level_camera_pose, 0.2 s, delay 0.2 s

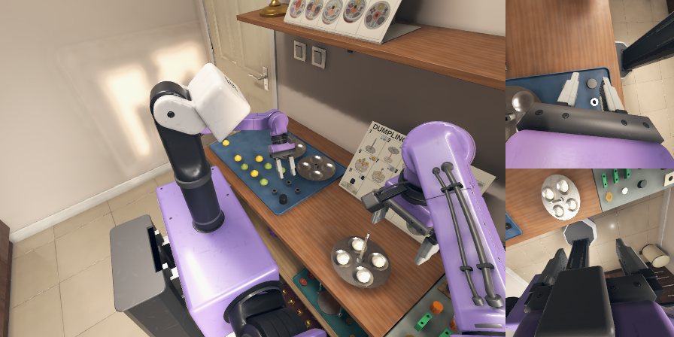R 239 465 303, 0 100 0, 43 0 -90, 94. L 62 716 772, 13 82 -55, -96 -4 -28, 40. Base. Camera 863, -7 66 75, 99 10 0
R560616326500600500543500410094 L516679443513582445404496472040 B500500500

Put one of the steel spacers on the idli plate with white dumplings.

L503696450503573431400500495040
